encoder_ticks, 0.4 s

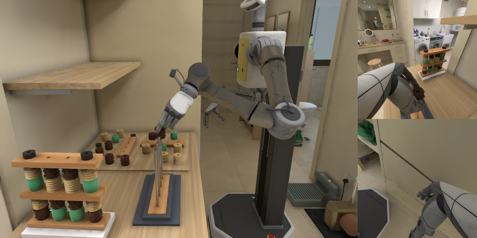R joints -34 17 -26 140 -3 -88 20, 223 -246 842, -38 0 -93, 93 2 -38, 104, tips 9 -10 133, 25 112 135, 7 113 135, -11 113 131. L joints -2 55 6 125 18 -92 109, 528 576 1111, 53 -11 -84, -16 -99 3, 20, tips 15 -26 134, 16 -75 135, 7 -49 68, -11 -46 60. Torso joints 858. Base. Camera 446 1361 1400, 2 -95 -31, -100 -2 -1
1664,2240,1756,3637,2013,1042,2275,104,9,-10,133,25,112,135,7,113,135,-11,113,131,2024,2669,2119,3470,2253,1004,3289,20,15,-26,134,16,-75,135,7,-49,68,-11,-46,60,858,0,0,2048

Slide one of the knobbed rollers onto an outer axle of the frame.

1665,2240,1756,3638,2013,1040,2275,104,9,-10,133,25,112,135,7,113,135,-11,113,131,1977,2600,2049,3386,2144,1137,3307,5,14,-51,126,20,-50,128,7,-48,68,-11,-46,60,858,0,0,2048
